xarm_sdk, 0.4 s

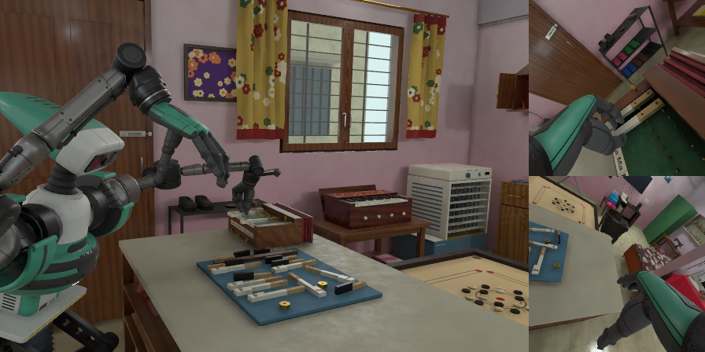R 482 -240 359, 0 0 -100, 100 0 0, 96, tips 15 -12 123, 21 106 124, 4 106 125, -13 107 122, -28 104 102. L 458 693 97, -7 -4 -100, 50 -87 -1, 17, tips 15 -30 125, 24 -62 126, 6 -62 126, -10 -41 60, -22 -41 54. Base. Camera 677 -974 466, -8 99 -13, 100 9 2
right.set_servo_cartesian([481.8, -240.4, 358.6, -179.9, 0.0, 90.0])
right.set_gripper_position(850)
right.move_thumb(15.0, -12.0, 123.1)
right.move_index(21.1, 105.6, 124.2)
right.move_middle(4.0, 106.3, 125.3)
right.move_ring(-12.5, 106.7, 121.6)
right.move_little(-28.1, 104.4, 102.2)
left.set_servo_cartesian([457.6, 693.2, 96.8, -179.7, 4.7, 29.8])
left.set_gripper_position(153)
left.move_thumb(15.4, -29.6, 124.7)
left.move_index(24.3, -61.8, 125.8)
left.move_middle(6.4, -62.0, 125.8)
left.move_ring(-10.1, -41.5, 59.6)
left.move_little(-21.8, -40.7, 53.7)
base.move(0.0, 0.0, 0.0)

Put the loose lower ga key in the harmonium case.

right.set_servo_cartesian([481.8, -240.6, 358.6, -179.9, 0.0, 90.0])
left.set_servo_cartesian([458.9, 689.9, 101.7, -179.7, 4.7, 29.8])
left.set_gripper_position(177)
left.move_thumb(15.4, -29.5, 124.7)
left.move_index(24.2, -64.2, 125.8)
left.move_middle(6.3, -64.5, 125.8)
left.move_ring(-10.1, -41.4, 62.7)
left.move_little(-22.0, -40.6, 57.8)
base.move(0.0, -0.1, 0.0)
